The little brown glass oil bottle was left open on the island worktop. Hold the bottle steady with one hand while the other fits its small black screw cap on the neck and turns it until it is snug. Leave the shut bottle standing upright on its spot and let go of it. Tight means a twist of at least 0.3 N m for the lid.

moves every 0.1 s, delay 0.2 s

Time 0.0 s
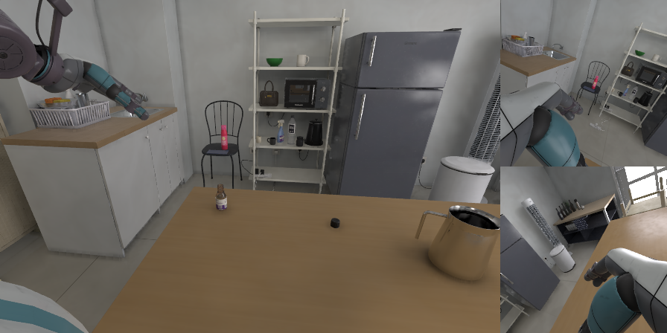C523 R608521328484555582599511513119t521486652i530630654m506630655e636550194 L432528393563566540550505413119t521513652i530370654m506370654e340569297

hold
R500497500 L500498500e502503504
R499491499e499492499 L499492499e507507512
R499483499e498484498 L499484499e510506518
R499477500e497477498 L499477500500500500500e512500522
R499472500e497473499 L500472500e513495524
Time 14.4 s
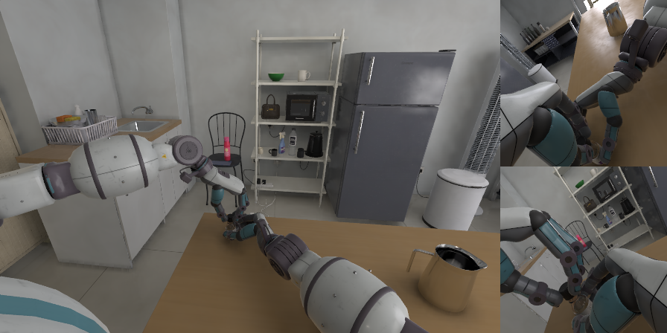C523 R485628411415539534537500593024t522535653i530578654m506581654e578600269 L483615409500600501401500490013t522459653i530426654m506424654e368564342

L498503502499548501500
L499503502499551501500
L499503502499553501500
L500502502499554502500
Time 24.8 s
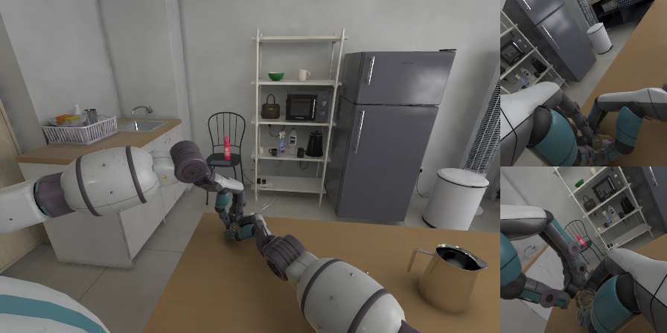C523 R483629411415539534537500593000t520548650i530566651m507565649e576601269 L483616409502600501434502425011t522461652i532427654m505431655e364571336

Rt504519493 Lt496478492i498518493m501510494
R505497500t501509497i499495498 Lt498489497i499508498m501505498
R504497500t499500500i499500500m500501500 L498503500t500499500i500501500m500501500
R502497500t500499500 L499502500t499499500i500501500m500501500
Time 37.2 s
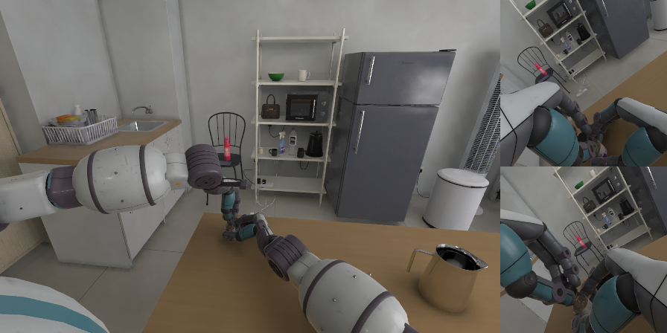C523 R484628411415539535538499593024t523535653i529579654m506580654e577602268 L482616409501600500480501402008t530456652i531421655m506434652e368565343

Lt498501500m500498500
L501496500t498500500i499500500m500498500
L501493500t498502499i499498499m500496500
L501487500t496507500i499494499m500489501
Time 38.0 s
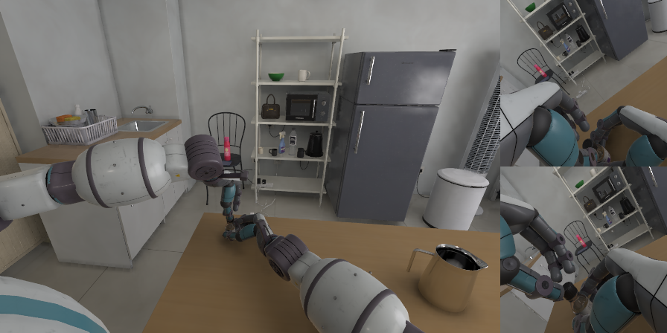C523 R484627410415539534537500593024t521536653i529579655m506580654e578601268 L483610410501600500479501402038t524471652i531410654m505414653e369565343

Lt499502500i500499500m500498501
Li500502500
hold
Rt500515496i500490497m500495499 L500497500t500503500i500498500m500497500
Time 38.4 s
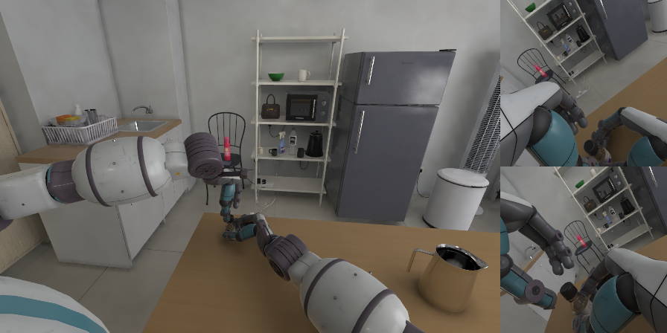C523 R484627410415539534537500593024t521536653i529579655m506580654e578601268 L483610410501600500479500402050t522477653i530406654m506407654e369565343

Rt501500500i500499500m500499500 L500490500
Rt500499500i500501500m500501500 L500481500
L500475500
R500500500t499501500i500501500m500501500 L500471500
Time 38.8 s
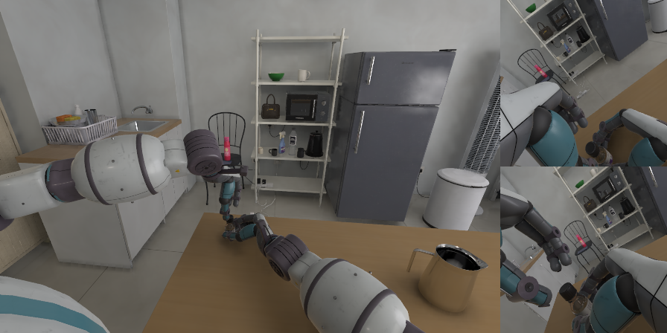C523 R484628410415539534537500593027t522533653i530580655m505581654e578600268 L483607410501600500479500402054t522479653i530405654m506405654e369565343

Rt499500500i500501500m500501500 L500470501
Rt499496500i500505500m500505500 L500472501
R500499500t500492500i500509500m500510500 L500474500
Rt500489500i500511500m500511500 L500477499
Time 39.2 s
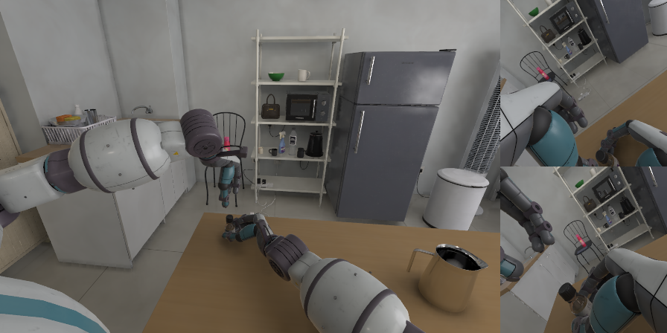C523 R484628410415539534537500593031t521532653i530583655m505584654e578600268 L483593410501600500479501402055t522480653i530404654m506404654e371564345

Rt500490500i500511500m500511500 L500479500
R501499500t500490500i500511500m500510500 L500484500
R503498499t500492500i500509500m500508500 L500488500
R508496497 L500491500
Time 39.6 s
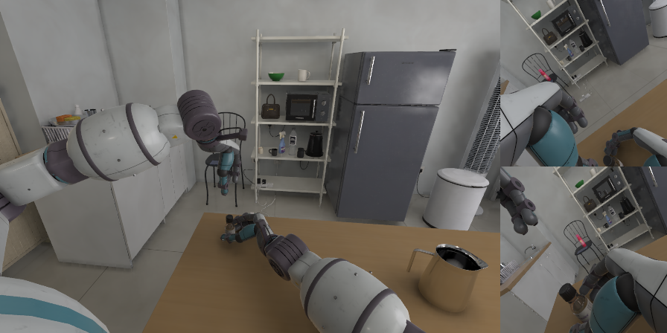C523 R484627410415539534537500593058t521519653i530597655m505598654e578600268 L483585410501600500479500402055t522480653i530404654m506404654e372562347

R515493494 L500494500
R523488491 L501497500
R531484488 L501498500
R533479487
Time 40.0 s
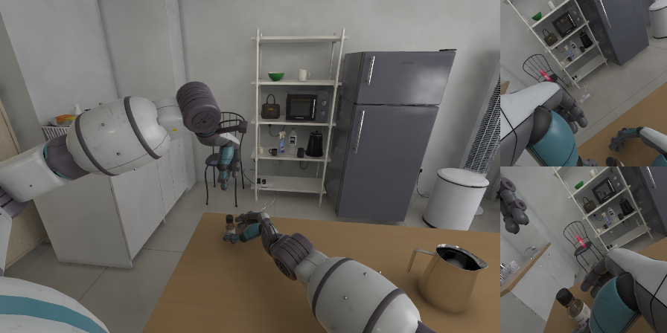C523 R490624408415539534537500593068t521514653i530602655m505602654e584598266 L483582410501600500479500402055t522480653i530404654m506404654e373562347

R532476487
R527476489 L499500500
R521479491
R513485494
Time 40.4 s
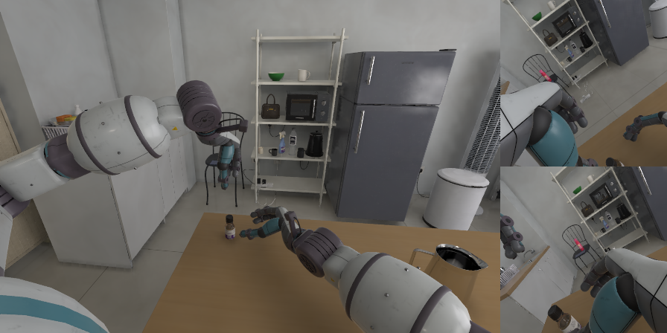C523 R503615403415539535537500593068t521514653i530602655m505602654e596589260 L483582410501600500479500402055t522480653i530404654m506404654e373562347

R505492498 L500500500
R501498500
hold
hold
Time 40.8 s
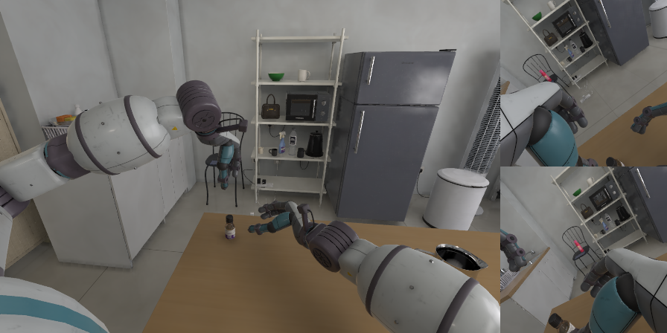C523 R507611401415539534537500593068t521514653i530602655m505602654e599584259 L483581410501600500479500402055t522480653i530404654m506404654e373562347

hold
hold
hold
hold
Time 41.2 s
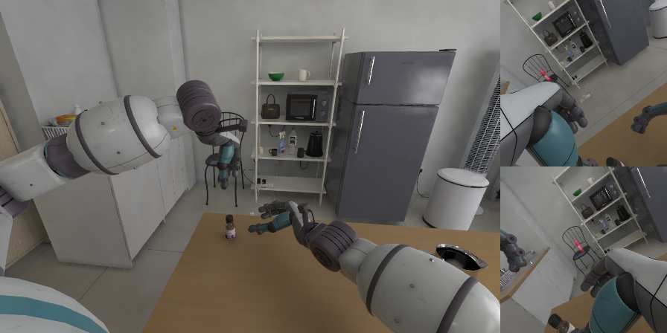C523 R507611401415539534537500593068t521514653i530602655m505602654e599584259 L483581410501600500479500402055t522480653i530404654m506404654e373562347

hold
hold
hold
hold
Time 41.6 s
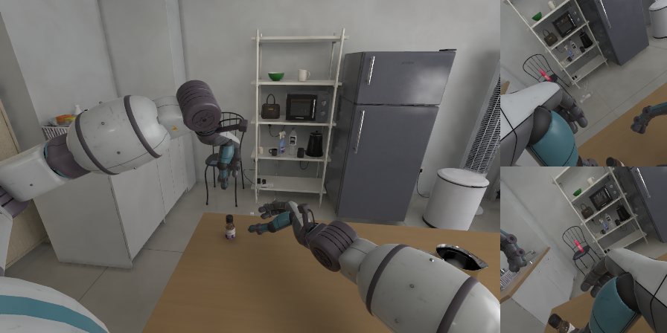C523 R507611401415539534537500593068t521514653i530602655m505602654e599584259 L483581410501600500479500402055t522480653i530404654m506404654e373562347

done
